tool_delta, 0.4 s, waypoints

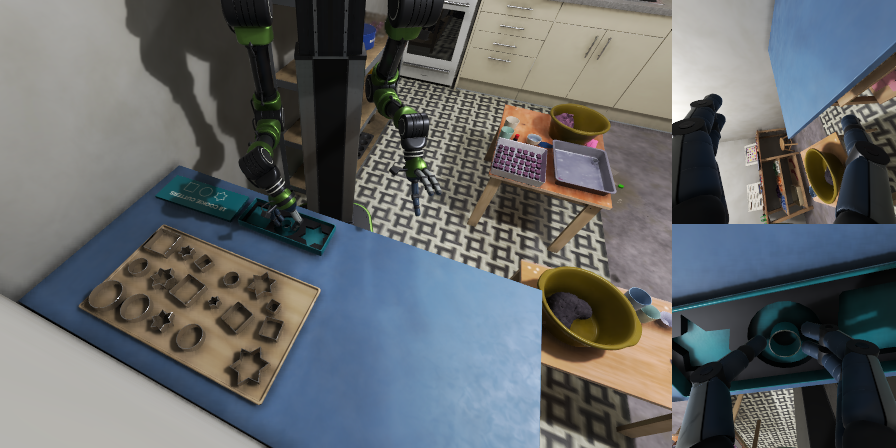R -150 787 651, 1 100 0, -87 0 48, 38, tips 0 -28 145, 12 27 147, -12 27 147. L 277 671 645, 17 32 -93, -6 95 31, 126, tips 0 75 145, 12 -74 147, -12 -74 147. Base. Camera 1612, 1 77 64, 100 -1 0

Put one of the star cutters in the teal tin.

R517501452500499500499t500500500i500500500m500500500 L499500501499500500500 B500500500
